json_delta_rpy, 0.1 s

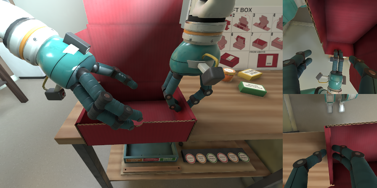R 400 -124 66, 1 -2 -100, 5 100 -2, 13, tips 0 -17 145, 12 13 145, -12 14 146. L 368 3 118, -8 -79 -60, 100 -4 -8, 96, tips 0 59 146, 12 -55 147, -12 -55 147. Base. Head -4 37. Camera 195 -6 257, 80 -6 -60, -7 -100 0

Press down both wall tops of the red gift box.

{"right": {"position": {"x": -2.3, "y": 0.9, "z": 11.4}, "rotation": {"roll": 1.9, "pitch": -0.8, "yaw": 2.6}, "grip": 0.35, "thumb": {"thumb_x": 0.0, "thumb_y": -8.6, "thumb_z": 0.0}, "index": {"index_x": 0.0, "index_y": 9.4, "index_z": 0.5}, "middle": {"middle_x": 0.0, "middle_y": 9.4, "middle_z": 0.5}}, "left": {"position": {"x": -0.6, "y": 8.3, "z": 0.5}, "rotation": {"roll": -0.6, "pitch": 0.2, "yaw": 0.7}, "grip": 0.67, "thumb": {"thumb_x": 0.0, "thumb_y": -2.4, "thumb_z": 0.1}}}
